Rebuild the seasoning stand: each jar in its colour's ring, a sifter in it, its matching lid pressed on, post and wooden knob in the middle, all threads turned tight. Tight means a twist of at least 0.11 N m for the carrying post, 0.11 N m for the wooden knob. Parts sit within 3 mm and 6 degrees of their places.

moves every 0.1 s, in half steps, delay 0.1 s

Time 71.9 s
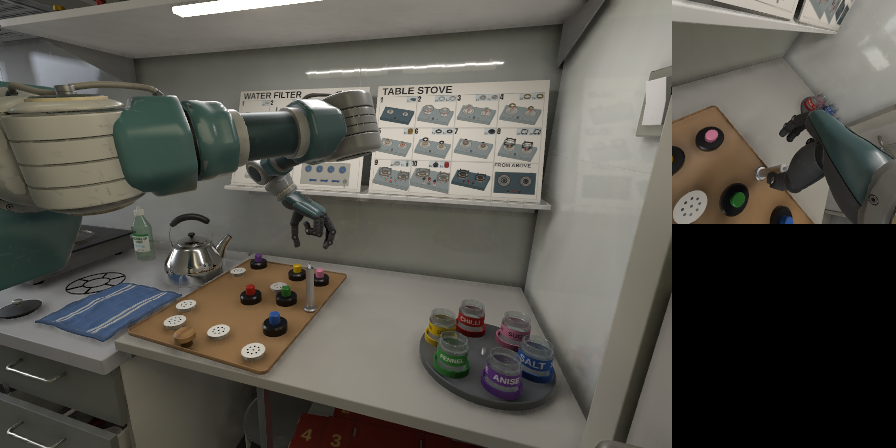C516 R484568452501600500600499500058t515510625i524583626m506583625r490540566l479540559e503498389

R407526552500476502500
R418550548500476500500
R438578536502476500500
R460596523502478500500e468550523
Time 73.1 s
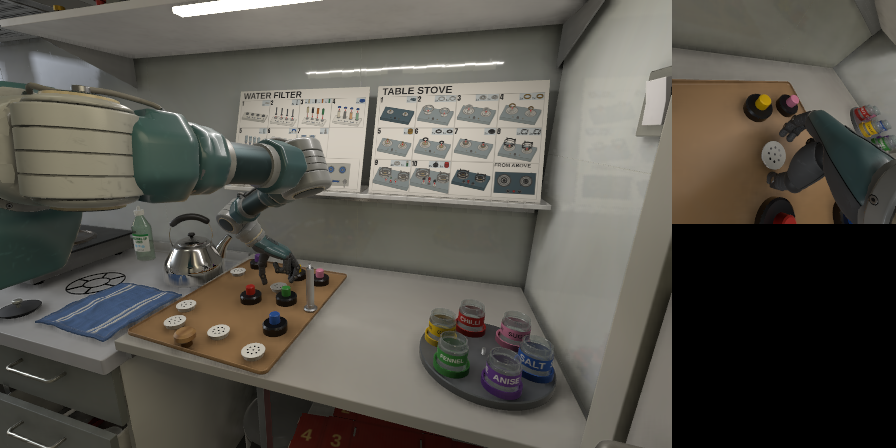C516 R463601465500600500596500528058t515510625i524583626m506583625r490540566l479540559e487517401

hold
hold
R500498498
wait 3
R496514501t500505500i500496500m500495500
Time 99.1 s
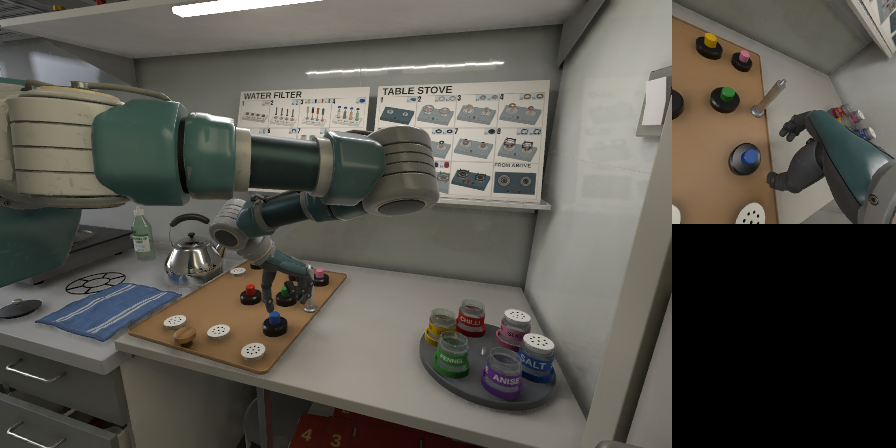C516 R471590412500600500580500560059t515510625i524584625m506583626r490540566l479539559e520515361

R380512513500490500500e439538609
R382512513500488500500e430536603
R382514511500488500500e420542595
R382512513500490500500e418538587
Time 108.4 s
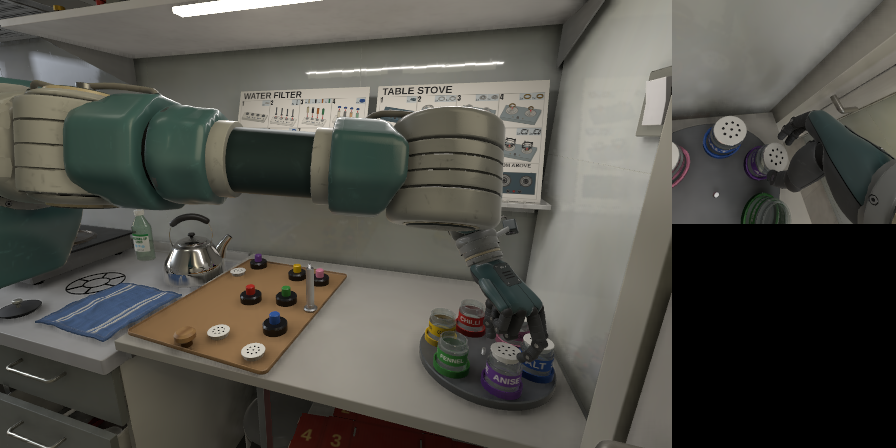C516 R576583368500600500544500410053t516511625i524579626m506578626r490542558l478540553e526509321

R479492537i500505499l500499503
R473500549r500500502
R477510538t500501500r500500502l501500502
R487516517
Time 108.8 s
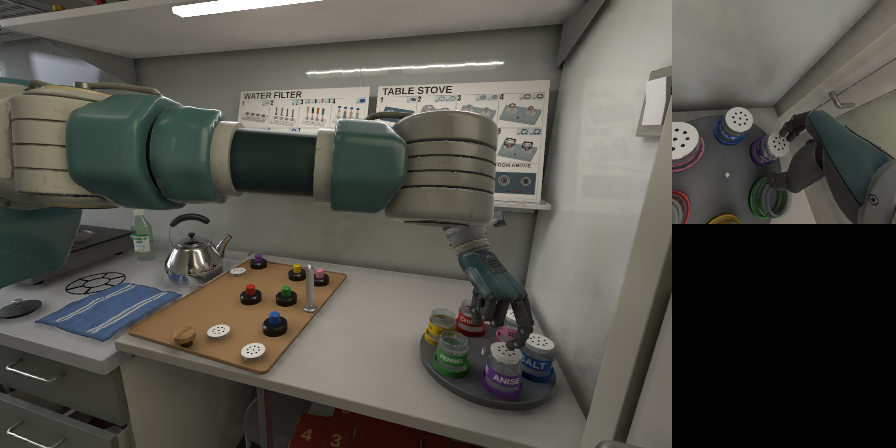C516 R572583376500600500545500411059t515509625i524584625m506583626r490541562l478539556e526510327

R495520503r500500502
R496522499r500500502l500500502
R496522499r500500502
R496524499r500500502
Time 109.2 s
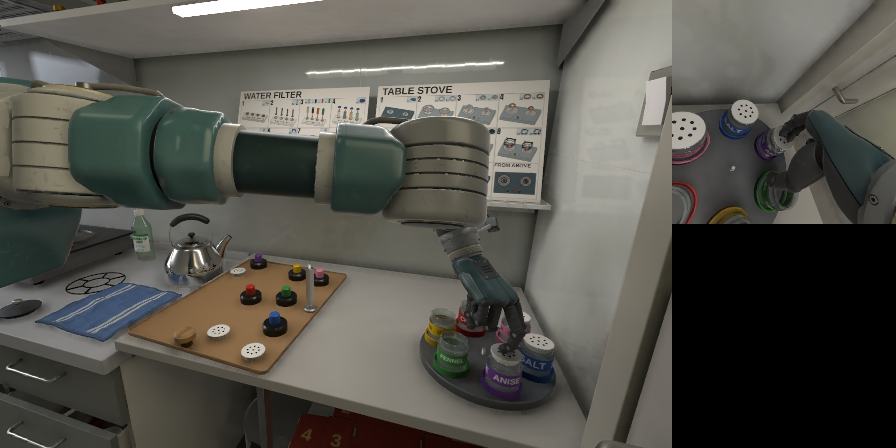C516 R572586376500600500544499410059t515510625i524584625m506583625r490541564l479539558e526511329

Ri500499500l500500501
R498514498r500499501
Ri499499501
hold
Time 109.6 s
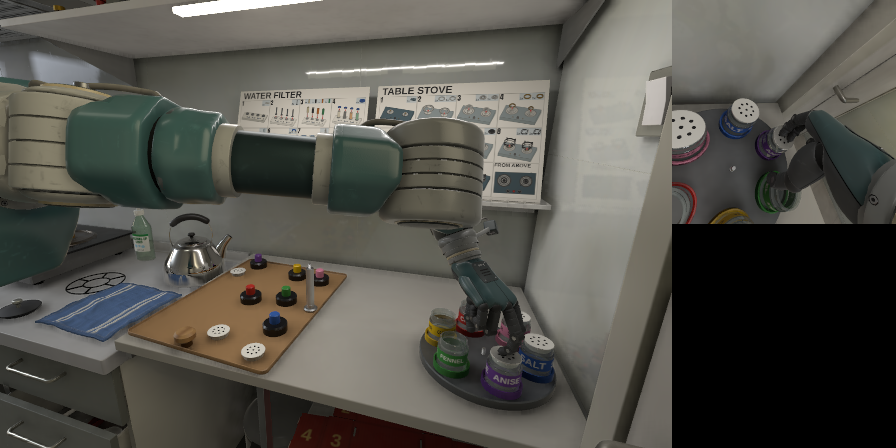C516 R572587376501600499544498410058t515510625i524583625m506583625r490540566l478539559e526511330

hold
R496504499
R496494499
R496476501
R491454504502498502500
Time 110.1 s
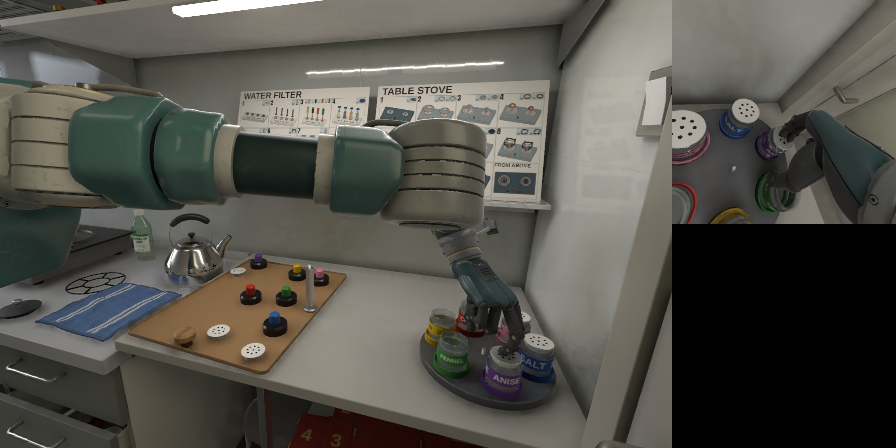C516 R572586377500600499545499410058t515510625i523583626m506584626r490540566l478539559e526511329

R475430519502490500500e502478489
R459420537502480500500
R445436557500470500500
R436464567500462502500
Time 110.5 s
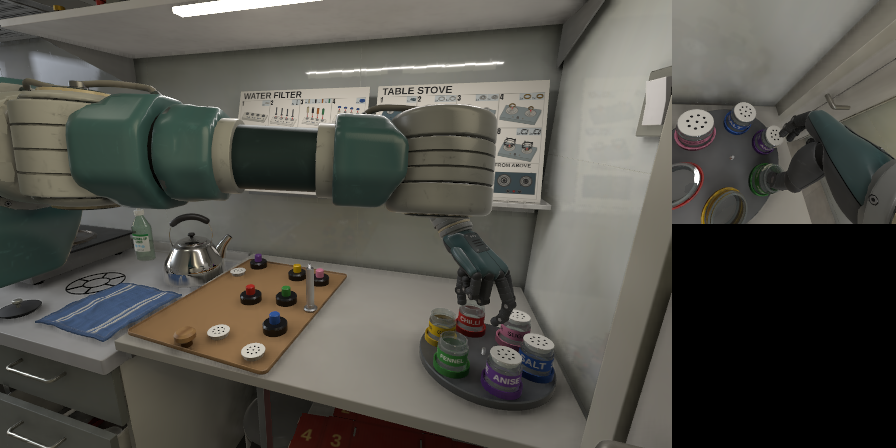C516 R567573382500600500552500415058t515510625i523583626m506584626r490540566l478539559e526507327

R434490573500458500500
R434504573500458500500
R431512572500460500500
R431514572500460502500e498498541
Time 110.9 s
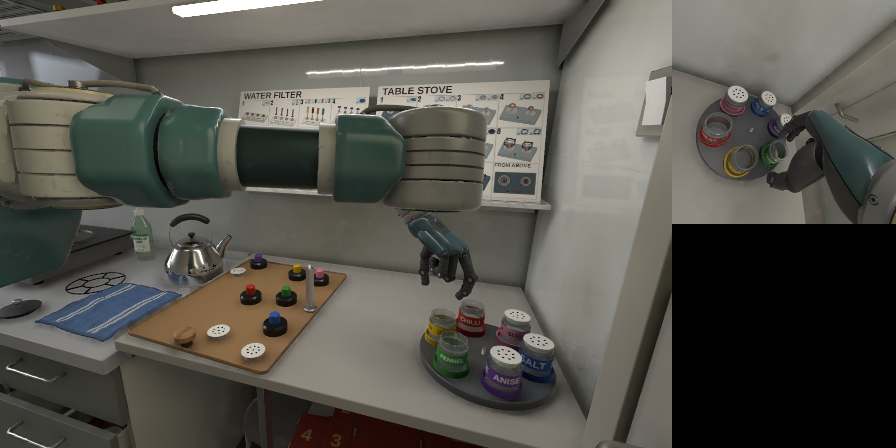C516 R555571397500600500574500433058t515510625i523583626m506584626r490540566l478539559e526507332

R431512572500460500500
R431512572500458500500
R431512572500458500500
R433512571502460502500
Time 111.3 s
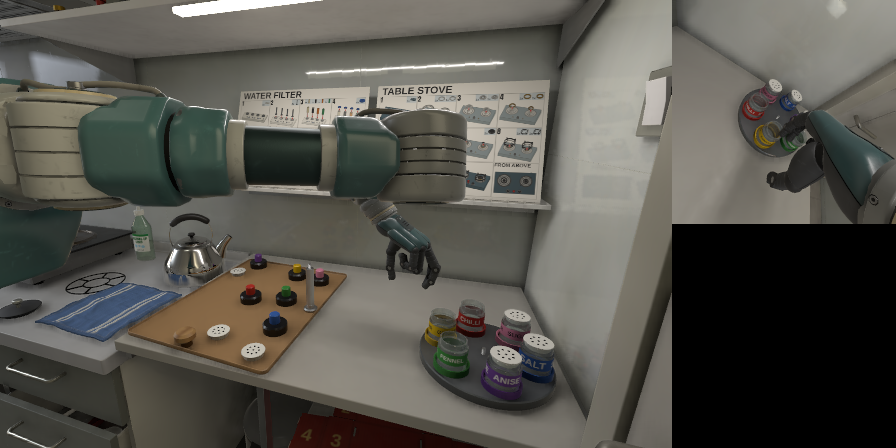C516 R540575414500600499592500460058t515510625i523583626m506584626r490540566l478539559e525508343

R433512571502460502500
R431514572500460500500
R431512572500458500500e486502552
R431512572500458500500e483502555
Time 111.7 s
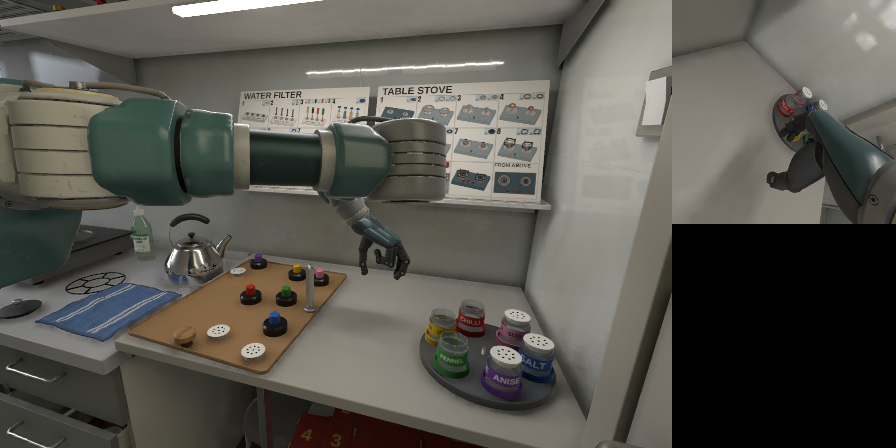C516 R527578429500600499599500487058t515510625i523583626m506584626r490540566l478539559e523509354

R431512570502460500500e482506551
R428514566502460500500e480506551
R425514563502460500500
R423510561500458500500
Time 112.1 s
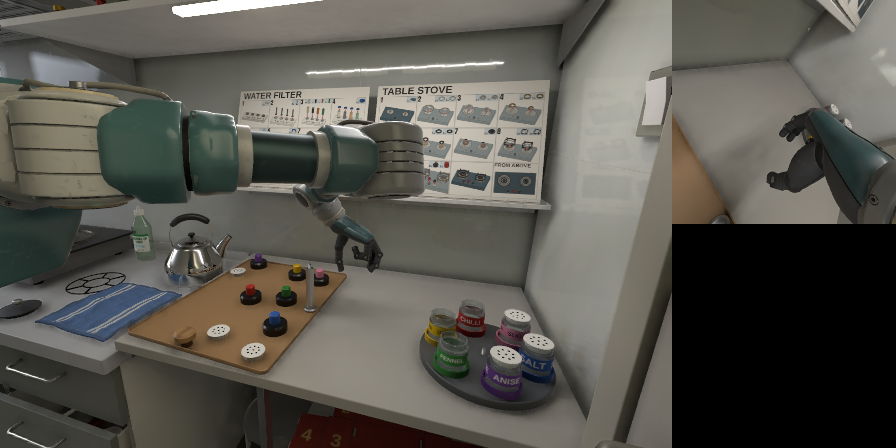C516 R513580443500600500599500516058t515510625i523583626m506584626r490540566l478539559e519510364

R420512558500458502500
R418512556500460502500
R415514551502460500500e475504544
R412514549502460500500
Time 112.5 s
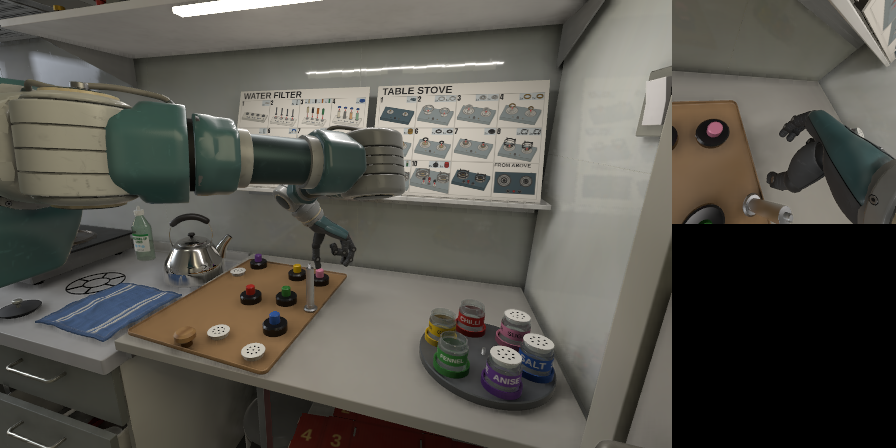C516 R499583453500600499592501540058t515510625i523583626m506584626r490540566l478539559e515512371

R411512545502458500500
R411512543500458502500
R411512541500460500500
R411512543500460500500e466504542
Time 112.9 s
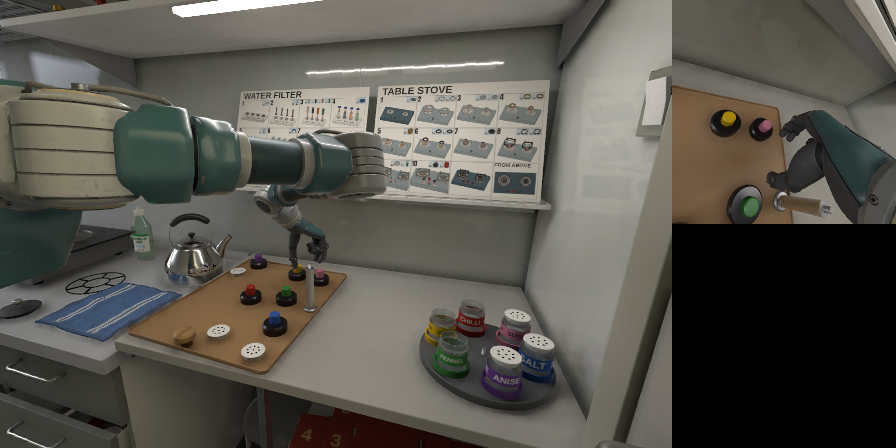C516 R482586463500600500576501564058t515510625i523583626m506584626r490540566l478539559e510513380

R409512544500460500500e460504545
R409512544502458502500e462506541
R411512543502458502500
R413512541500460500500
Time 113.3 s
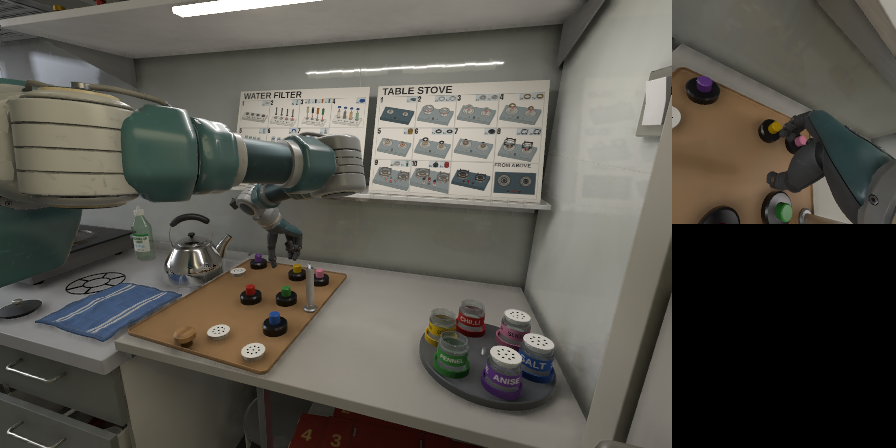C516 R464588472500600500555500583058t515510625i523583626m506584626r490540566l478539559e502514389

R411512543500460500500
R409514544500460500500e449510539
R409514544502460502500e445510540
R409514544502460502500e444510536
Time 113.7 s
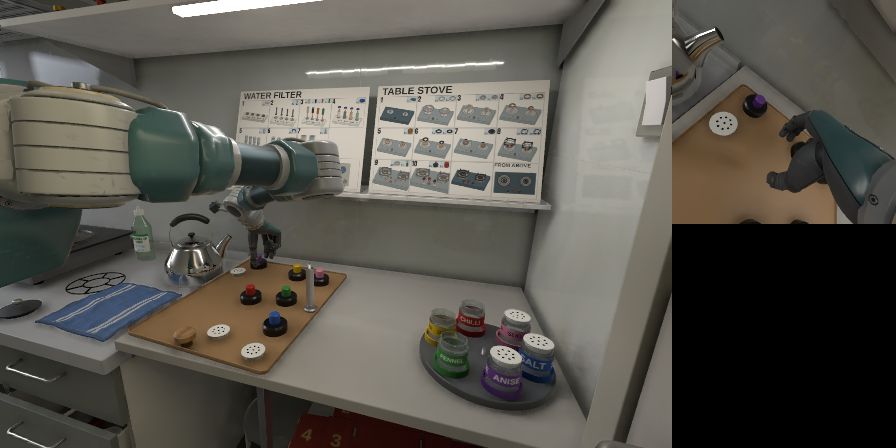C516 R447591482500600499530501595058t515510625i523583626m506584626r490540566l478539559e493517397

R407524544502464500500e434522536
R409532544502472500500e422528539
R429538533500484500500
R457536519
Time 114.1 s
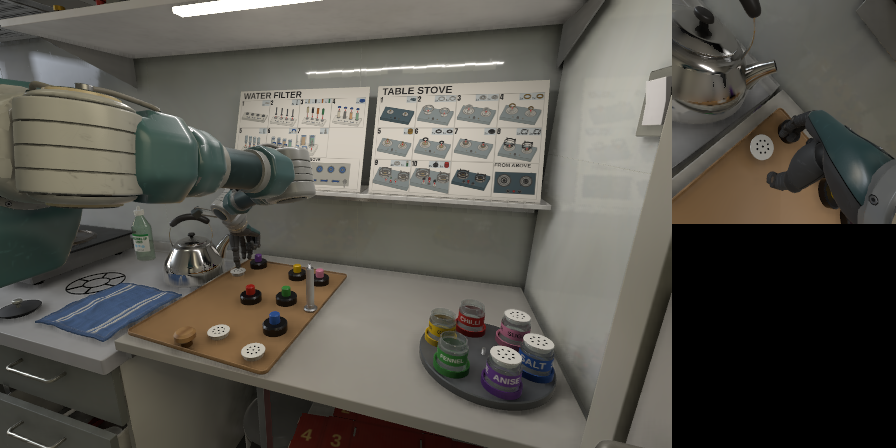C516 R429597491500600500507500600058t515510625i523583626m506584626r490540566l478539559e480520405

R483522506
R494508499
hold
hold
